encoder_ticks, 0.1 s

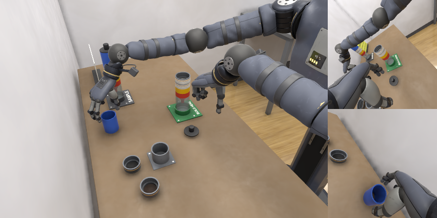R joints 68 30 -48 43 68 -60 -22, 748 -319 87, 0 0 -100, 92 39 0, 72, tips 15 3 125, 24 90 125, 6 90 125, -10 40 66, -21 39 59. L joints 89 18 -86 102 87 -57 4, 447 -104 180, 0 0 -100, -17 99 0, 71, tips 15 -3 124, 24 -89 125, 6 -89 125, -10 -40 66, -21 -40 59. Torso joints 680. Camera 781 387 630, -27 -73 -63, -92 38 -5
2825,2391,1501,2533,2825,1362,1796,72,15,3,125,24,90,125,6,90,125,-10,40,66,-21,39,59,3061,2250,1065,3204,3040,1404,2099,71,15,-3,124,24,-89,125,6,-89,125,-10,-40,66,-21,-40,59,680

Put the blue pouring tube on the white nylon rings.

2807,2381,1506,2512,2825,1385,1778,72,15,3,125,24,90,125,6,89,125,-10,40,65,-21,39,59,3061,2250,1065,3205,3039,1404,2099,71,15,-4,124,24,-89,125,6,-90,125,-10,-40,66,-21,-40,59,680
